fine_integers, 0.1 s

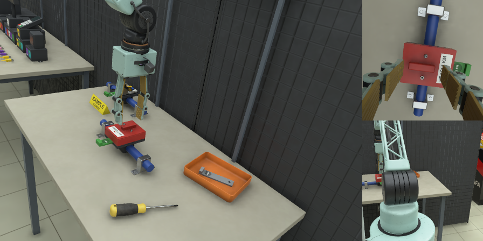R 845 -312 152, 0 0 -100, -94 35 0, 74. Base. Camera 87 -854 651, 81 36 -47, 48 -86 16
84527,-31213,15209,-17916,25762,-18,7423,0,0,0

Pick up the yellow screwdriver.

84187,-31425,16609,-17925,25776,27,7423,7,19,0
